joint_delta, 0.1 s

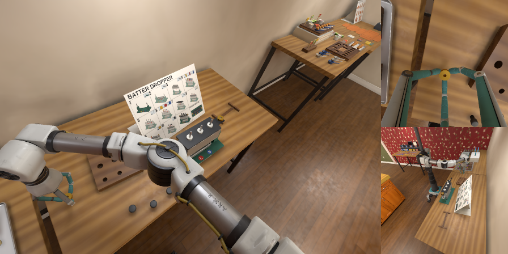R joints 82 11 -82 51 -101 88 -28, 665 14 907, 1 0 -100, -38 -93 -1, 24, tips 0 -18 199, 16 10 199, -16 10 199. Torso joints 381. Base. Camera 266 -92 1627, 34 -53 -78, -73 -67 13

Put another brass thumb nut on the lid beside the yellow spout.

R520607504634526533349485t500509497i487492495m513492495 B500500500
